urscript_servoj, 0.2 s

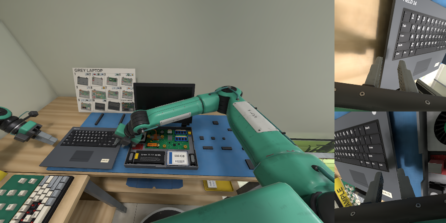R joints 85 18 -97 110 -114 48 -64, 491 140 856, 17 60 -79, -21 -76 -62, 27. L joints 85 67 -95 72 128 -88 -14, 581 473 855, -16 -60 -79, -20 -76 62, 29. Torso joints 543. Base. Camera 137 -17 1341, 73 -17 -66, -23 -97 0
servoj([1.4791, 0.3102, -1.6953, 1.9272, -1.9845, 0.8376, -1.1236]) # right
rq_move(193) # right
servoj([1.4779, 1.1625, -1.6546, 1.2561, 2.2408, -1.5356, -0.2399]) # left
rq_move(189) # left
set_torso([0.543])
set_base([0.000, 0.000, 0.0000])

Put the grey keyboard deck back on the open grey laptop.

servoj([1.4591, 0.2921, -1.7083, 1.9016, -1.9999, 0.8327, -1.1282]) # right
servoj([1.4512, 1.1562, -1.6544, 1.2695, 2.2364, -1.5022, -0.2401]) # left
set_base([0.000, 0.000, -0.0001])
